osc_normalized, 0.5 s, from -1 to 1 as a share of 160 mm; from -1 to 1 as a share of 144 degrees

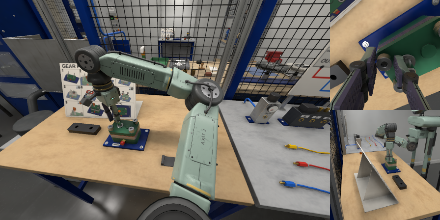R 553 299 959, 0 1 -100, -47 -88 0, 26. Base. Camera 240 16 1296, 76 14 -63, 18 -98 0

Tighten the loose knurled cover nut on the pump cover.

[0.010, 0.000, 0.003, -0.001, 0.000, 0.434, 0.57, 0.000, 0.000, 0.000]
